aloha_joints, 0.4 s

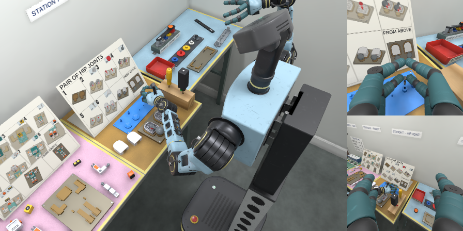R joints -3 52 75 141 -72 90 -89, 327 -329 520, 84 45 -29, 49 -87 7, 112, tips 19 -66 131, 19 66 131, -19 66 131, -19 -66 131. L joints 22 -3 -48 73 -32 -28 140, 594 -99 86, 86 -39 -34, -42 -91 0, 0, tips 19 7 130, 19 -6 130, -19 -11 131, -19 11 131. Torso joints 751. Base. Camera -69 662 1155, 34 -52 -79, -84 -55 0
[0.378, -0.047, -0.835, 1.266, -0.565, -0.496, 2.451, 0.00, 0.019, 0.007, 0.130, 0.019, -0.006, 0.130, -0.019, -0.011, 0.131, -0.019, 0.011, 0.131, -0.045, 0.900, 1.308, 2.455, -1.253, 1.571, -1.549, 1.00, 0.019, -0.066, 0.131, 0.019, 0.066, 0.131, -0.019, 0.066, 0.131, -0.019, -0.066, 0.131, 0.751, 0.000, 0.000, 0.000]

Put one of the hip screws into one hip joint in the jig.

[0.268, 0.044, -0.852, 1.481, -0.547, -0.569, 2.410, 0.00, 0.019, 0.006, 0.130, 0.019, -0.004, 0.129, -0.019, -0.005, 0.129, -0.019, 0.005, 0.129, -0.044, 0.901, 1.309, 2.456, -1.252, 1.572, -1.547, 1.00, 0.019, -0.066, 0.131, 0.019, 0.066, 0.131, -0.019, 0.066, 0.131, -0.019, -0.066, 0.131, 0.751, 0.000, 0.000, 0.000]
